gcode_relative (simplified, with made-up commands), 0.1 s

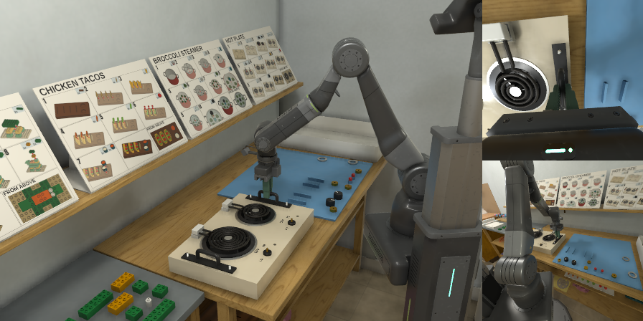R 225 458 94, 0 0 -100, 86 -51 0, 11. Base. Camera -1192 588 830, 92 -3 -39, -4 -100 -3

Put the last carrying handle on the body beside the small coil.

G91 G1 X0.0 Y0.0 Z0.0 A0.0 B0.0 C0.0 S25.5
